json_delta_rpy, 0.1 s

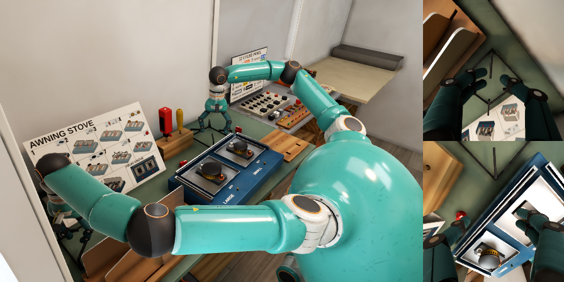R 567 -151 154, 1 0 -100, -78 -62 -1, 81, tips 0 -50 146, 12 48 146, -12 48 146. L 599 483 104, 0 0 -100, 81 58 0, 22, tips 0 20 145, 12 -19 146, -12 -19 146. Base. Camera 47 699 752, 44 -71 -55, -83 -56 5

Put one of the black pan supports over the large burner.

{"right": {"grip": 0.65}, "left": {"position": {"x": -0.1, "y": -1.6, "z": -5.1}, "grip": 0.18}}
